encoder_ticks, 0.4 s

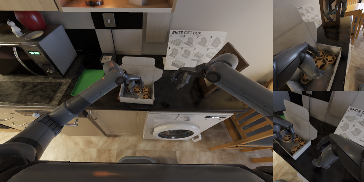R joints 12 75 -15 128 77 -59 42, 510 -218 164, -18 39 -90, 98 19 -11, 36, tips 17 21 124, 26 73 124, 6 73 125, -13 41 66. L joints 32 35 -39 111 56 -68 18, 525 1 85, -21 -20 -96, -72 69 1, 30, tips 16 -12 123, 26 -73 125, 6 -44 69, -13 -41 61. Torso joints 756. Base. Head 1 52. Camera 125 0 589, 61 1 -79, 1 -100 0
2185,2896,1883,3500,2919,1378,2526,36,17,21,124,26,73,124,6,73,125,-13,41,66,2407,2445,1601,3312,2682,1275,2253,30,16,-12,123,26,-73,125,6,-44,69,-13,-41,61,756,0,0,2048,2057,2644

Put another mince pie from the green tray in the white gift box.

2184,2897,1883,3499,2919,1379,2526,36,16,21,123,26,73,124,6,73,125,-13,41,66,2365,2430,1565,3266,2647,1342,2215,15,17,-15,123,26,-69,124,6,-44,70,-13,-41,61,756,0,0,2048,2057,2644
